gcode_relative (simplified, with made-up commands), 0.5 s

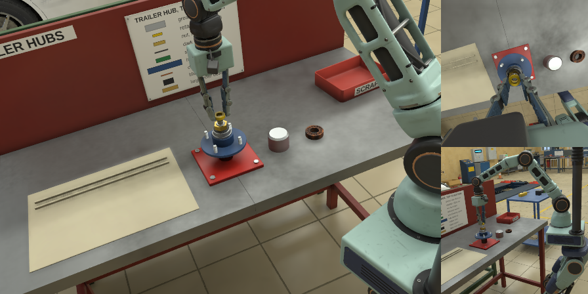R 561 102 1023, 1 0 -100, -26 -97 -1, 28. Base. Camera -215 567 1619, 68 -39 -62, -59 -80 -13

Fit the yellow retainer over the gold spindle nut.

G91 G1 X-0.2 Y-0.1 Z-16.6 A0.0 B0.0 C0.0 S0.0
